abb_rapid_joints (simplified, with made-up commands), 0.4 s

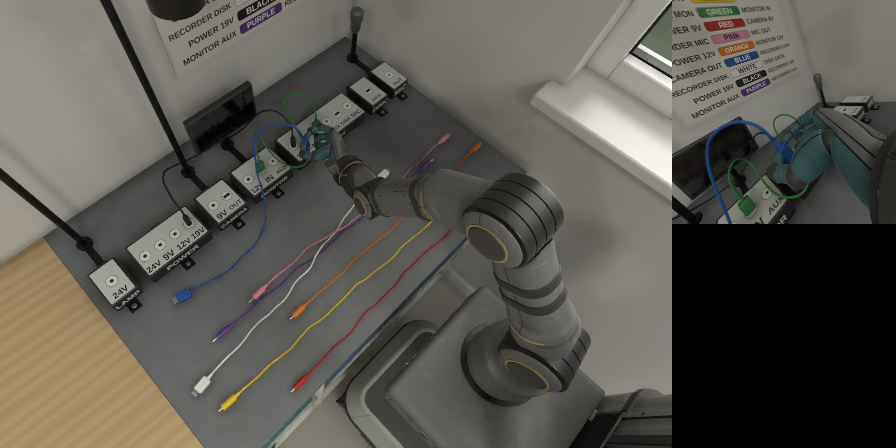R joints -6 30 -9 117 12 -42 72, 628 -25 938, 83 42 -35, 47 -88 6, 8, tips 15 24 91, 16 52 93, 6 38 53. Torso joints 494. Base. Camera 213 326 1655, 29 -34 -90, -69 -72 5
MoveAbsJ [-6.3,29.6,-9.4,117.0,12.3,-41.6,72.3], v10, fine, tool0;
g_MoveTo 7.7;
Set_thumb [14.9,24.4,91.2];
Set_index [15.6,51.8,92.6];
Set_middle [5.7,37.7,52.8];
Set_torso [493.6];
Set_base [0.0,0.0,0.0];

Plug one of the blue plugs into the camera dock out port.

MoveAbsJ [-22.9,36.8,-5.2,104.9,63.9,-50.6,51.1], v200, fine, tool0;
g_MoveTo 0.0;
Set_thumb [17.2,47.6,77.0];
Set_index [19.7,29.3,75.5];
Set_middle [5.7,37.7,53.2];
Set_base [0.0,0.1,0.0];
